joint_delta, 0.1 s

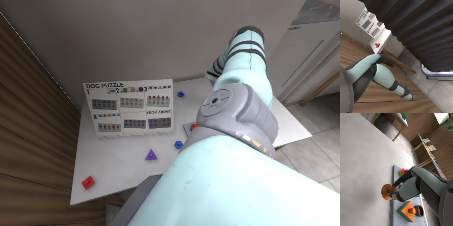R joints 42 90 -114 69 -95 61 -52, 109 -718 856, 0 -1 -100, -92 -40 0, 5, tips 13 25 104, 13 49 105, 6 37 54. L joints -56 59 -10 121 92 -26 -67, 67 329 815, 0 0 -100, -62 79 0, 81, tips 13 10 103, 18 -89 104, 3 -90 105. Torso joints 353. Base. Head -55 52. Camera 49 -63 1475, 33 -50 -80, -82 -57 3

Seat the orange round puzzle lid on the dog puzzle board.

R517571489626467512589495t501514496i502487495m500501499 L499501501501500500500500
